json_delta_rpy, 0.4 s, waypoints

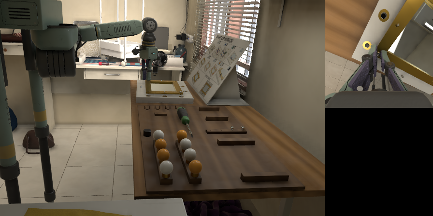R 517 459 56, 0 0 -100, 53 -85 0, 7. Base. Camera 492 -881 366, 7 94 -33, 100 -6 5

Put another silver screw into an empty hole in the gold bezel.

{"arm": {"position": {"x": 0.7, "y": 1.7, "z": -0.6}, "rotation": {"roll": -0.1, "pitch": 0.0, "yaw": 51.9}, "grip": 0.18}, "base": {"forward": -0.2, "left": 0.0, "turn_left": 0.0}}
